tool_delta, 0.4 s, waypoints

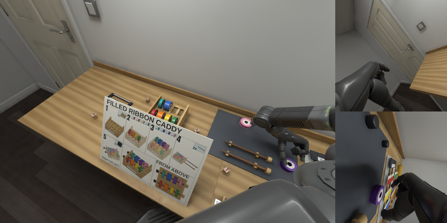R 522 612 250, 14 61 -78, 98 0 18, 44, tips 15 7 124, 15 87 125, 7 43 74, -10 40 66, -21 39 59. L -623 335 172, -20 82 53, 28 57 -77, 72, tips 15 12 123, 15 -105 124, 6 -44 74, -10 -40 66, -22 -39 60. Base. Head -20 50. Camera 670, 0 77 64, 100 0 0

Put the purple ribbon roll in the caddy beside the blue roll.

R527499519500500500499t500501500i500498500m500500500r500500500l501500500 L500500500500500500499t500500500i500500501m500500500r500500500l500500500 B500500500
